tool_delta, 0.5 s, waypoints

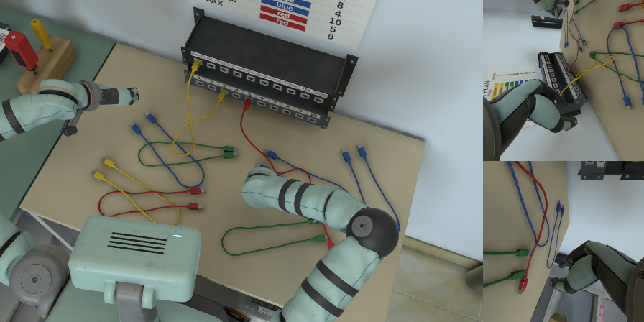R 230 1119 382, 53 68 -51, 70 -1 71, 13, tips 13 21 104, 13 58 106, 5 36 63. L -243 975 627, 1 74 67, -100 0 0, 13, tips 13 -21 104, 13 -58 105, 6 -36 62. Base. Camera 1219, 3 91 42, 100 -3 0

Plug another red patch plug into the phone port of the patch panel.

R504495577537498533501t501500500i500500500m500500500 L500500500500500500499t500500500i500500500m500500500 B500500500
